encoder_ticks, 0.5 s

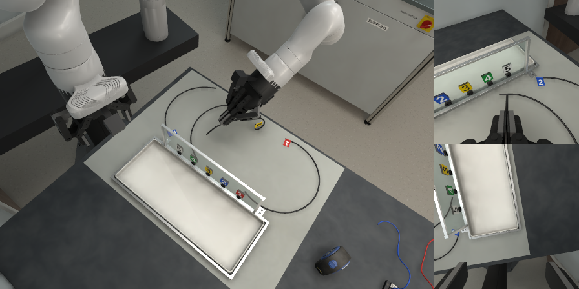R joints 10 33 -33 71 18 79 139, 522 -89 226, 3 0 -100, 0 -100 -1, 85. L joints -31 65 -58 68 3 70 102, 611 180 119, -15 -73 -66, -95 28 -10, 2. Camera 871 -154 711, -32 38 -87, 67 74 8
2158,2418,1676,2858,2254,2952,3628,85,1695,2790,1383,2816,2079,2844,3208,2

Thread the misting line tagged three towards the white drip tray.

2279,2346,1673,2973,2306,2839,3459,85,1591,2804,1333,3029,2095,2665,3330,0
